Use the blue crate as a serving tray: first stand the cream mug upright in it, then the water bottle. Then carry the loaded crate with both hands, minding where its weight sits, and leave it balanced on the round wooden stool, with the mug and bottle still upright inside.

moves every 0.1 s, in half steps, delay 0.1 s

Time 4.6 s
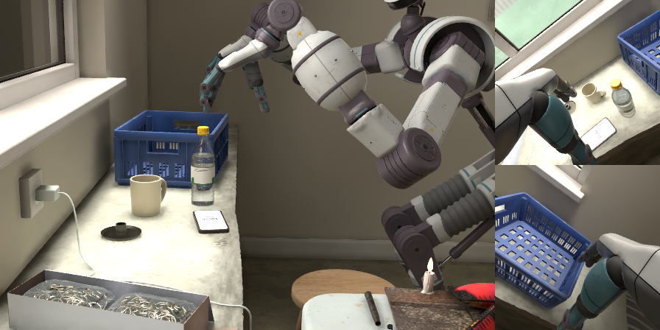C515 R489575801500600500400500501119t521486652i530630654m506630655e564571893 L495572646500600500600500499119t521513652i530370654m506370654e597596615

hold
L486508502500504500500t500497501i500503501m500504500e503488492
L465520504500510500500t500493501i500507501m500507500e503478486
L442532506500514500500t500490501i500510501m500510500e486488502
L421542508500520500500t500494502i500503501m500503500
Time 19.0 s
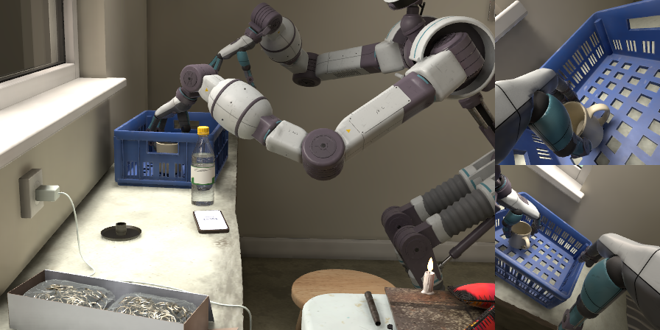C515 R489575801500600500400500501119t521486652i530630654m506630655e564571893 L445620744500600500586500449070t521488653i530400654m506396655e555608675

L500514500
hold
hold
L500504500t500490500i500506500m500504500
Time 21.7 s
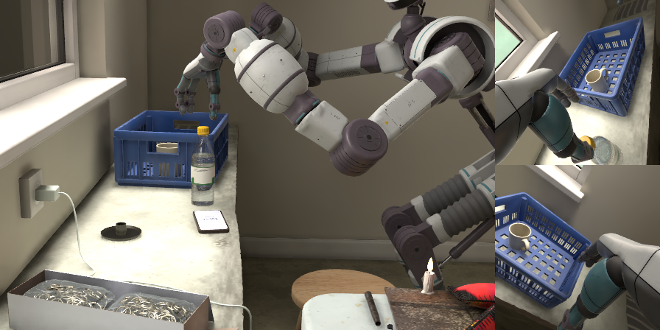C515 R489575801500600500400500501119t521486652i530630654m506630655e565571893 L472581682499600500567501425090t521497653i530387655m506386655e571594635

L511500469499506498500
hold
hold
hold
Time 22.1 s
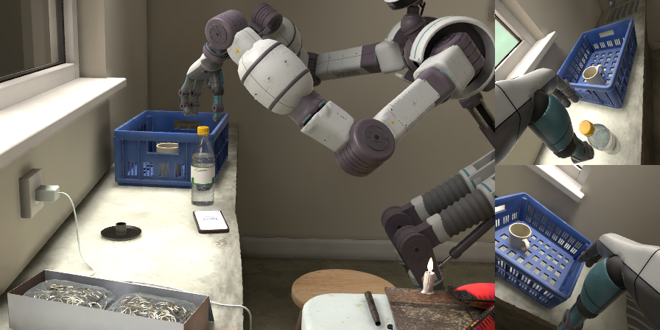C515 R489575801500600500400500501119t521486652i530630654m506630655e564571893 L474581677499600500564501423090t521497653i530387655m506386655e574593631

L500500500
L500504500t500498500i500502500m500502500
L500526500t500495500i500505500m500505500
L500552500i500505500
L499574498t500495500i500505500m500505500
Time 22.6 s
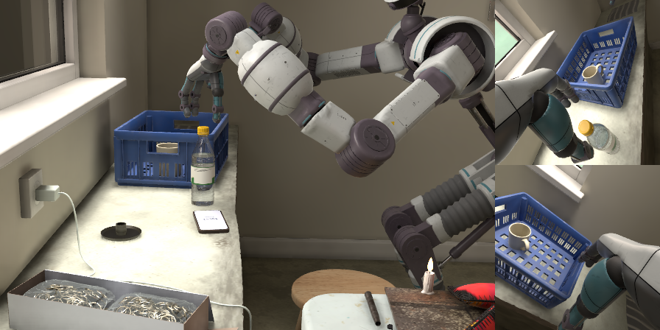C515 R489575801500600500400500501119t521486652i530630654m506630655e565570893 L474583677499600500564500423087t521495653i530389655m506388655e575594631

L497584499t499500500i500501500m500501500
L500588500t500494500i500504500m500502500
L500582500t500499500i500502500
L500566500t500496500i500505500m500505500
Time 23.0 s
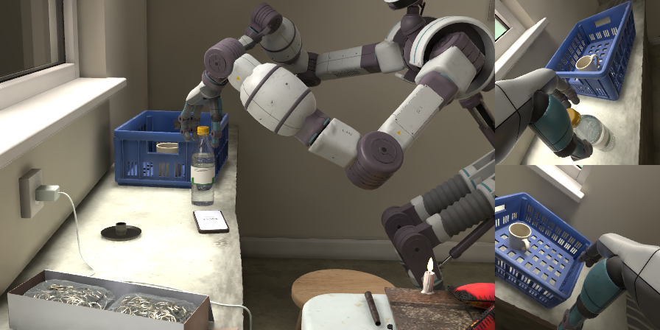C515 R489575801500600500400500501119t521486652i530630654m506630655e565571893 L474600677500600500564500423079t521491653i530393655m506392655e581602631

L500548500t500496500i500505500m500505500
L500526500i500505500m500505500
Lt500496500i500505500m500505500
Lt500496500i500505500m500505500
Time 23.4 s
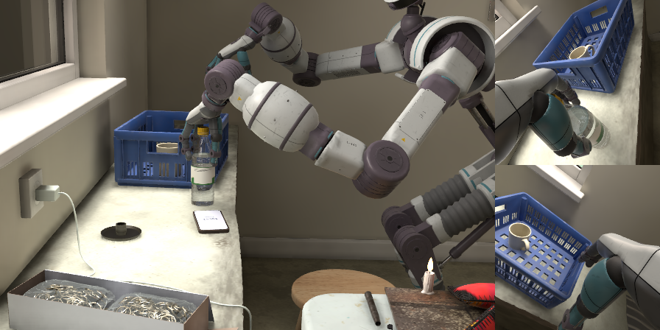C515 R489575801500600500400500501119t521486652i530630654m506630655e565571893 L473611676500600500564500423068t521486653i530399655m506397655e584607631

Lt500496500i500505500m500505500
Lt500496500i500505500m500505500
Lt500501500i500505500m500505500
Li499500500m500505500
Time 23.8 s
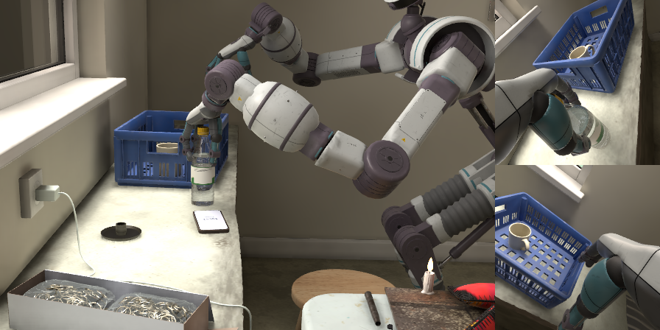C515 R489575801500600500400500501119t521486652i530630654m506630655e564570893 L474611676500600500564500423059t522483653i530404655m506403655e585607631

Li500499500m500506500
Lt500495500i500503500m500501500
Lt501485499i500509499m500503499
L500496500t501476497i500515498m500505498
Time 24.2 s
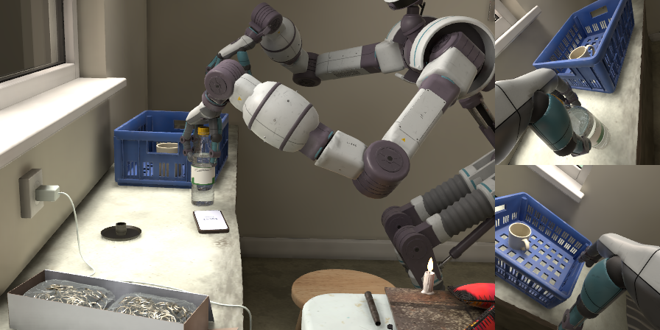C515 R489575801500600500400500501119t521486652i530630654m506630655e564570893 L473611677500600500564500423059t521485653i530405655m506407655e584607631

L501476502t501475496i500515497m500508497
L500448504500502500500t501475496i500517497m500510498
L497416514500506500500i499517497m500510498
L496398523500508500500
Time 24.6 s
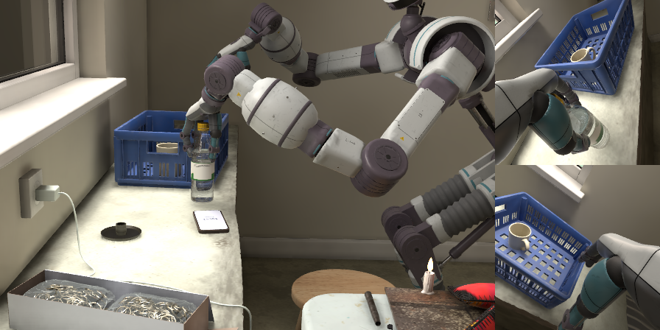C515 R489575801500600500400500501119t521486652i530630654m506630655e564571893 L473606677500600500563500423054t521481653i530407655m506407654e583605631

L494394528500512500500
L492396533499514498500
L489398537499514498500
L490400543500514500500
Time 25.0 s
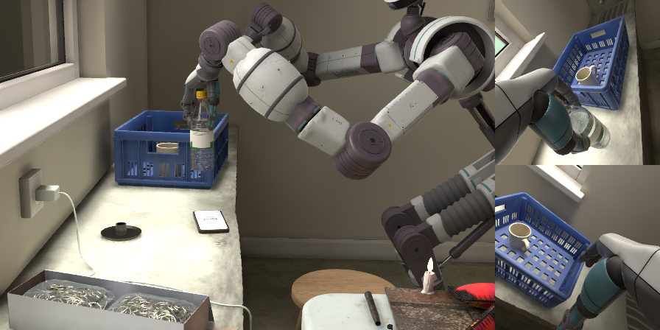C515 R489575801500600500400500501119t521486652i530630654m506630655e564570893 L472585683500600500556500417053t521481653i530408655m505408655e571594634

L487408553500514500500e450432520
L485416564500514500500e452432524
L482432579501514502500e447448544
L477450592501514502500
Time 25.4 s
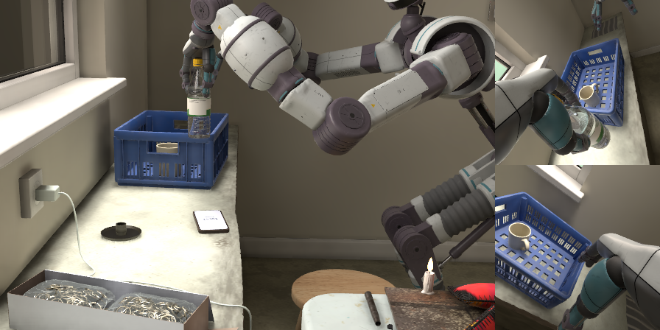C515 R489575801500600500400500501119t521486652i530630654m506630655e565570893 L469565694500600500547500412053t521481653i529408655m505408655e559580640

L476468599500514500500
L474480601500512500500
L475490603501512502500
L475496603501512502500
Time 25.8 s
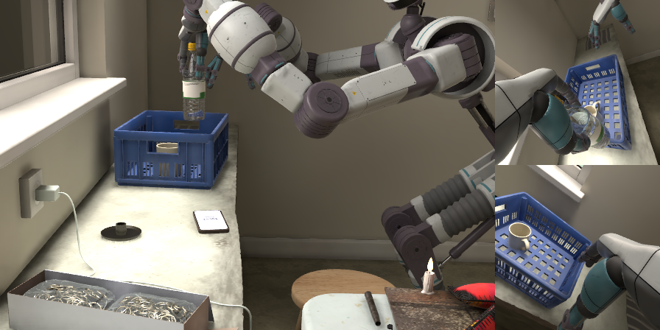C515 R489575801500600500400500501119t521486652i530630654m506630655e564571893 L464558715501600500538499407053t521481653i530408655m505408655e548574654

L475498603501510502500
L475498603501510502500
L477496602501512502500
L478496604500512500500
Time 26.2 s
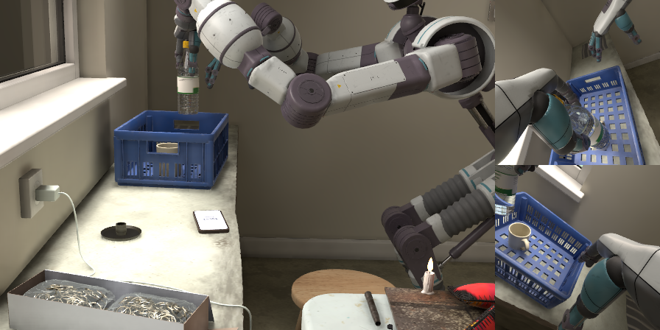C515 R489575801500600500400500501119t521486652i530630654m506630655e564570893 L458558738500600500530500404053t521481653i530408655m505408655e540570670

L475502603501510502500
L475510603501510502500e481476568
L478528593501510502500e486474549
L480548584501510502500e491488542
